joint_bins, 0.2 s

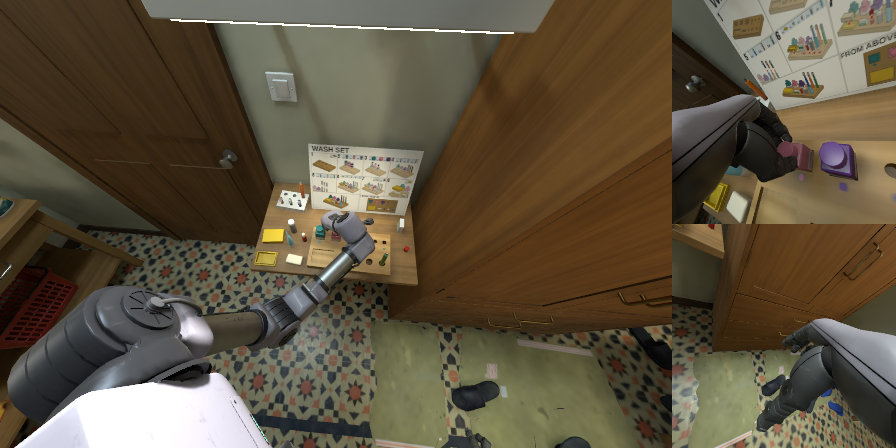R joints -41 21 129 6 -50 17, 269 -330 83, 0 0 -100, 100 0 0, 96, tips 15 -12 123, 26 105 124, 5 106 125, -16 106 122, -40 102 103. L joints 14 -4 82 -39 -85 73, 501 339 99, -1 0 -100, -30 -95 0, 20, tips 15 -29 124, 22 -62 125, 5 -64 125, -11 -40 62, -27 -38 56. Torso joints 539. Base. Head 45 60. Camera 207 47 856, 35 36 -87, 71 -70 0

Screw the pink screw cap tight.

127 128 128 128 128 128 255 128 128 128 128 128 128 128 128 128 128 128 128 128 128 128 110 140 157 168 160 52 11 129 123 125 128 131 126 128 130 126 128 128 127 128 128 127 128 128 128 128 128 128
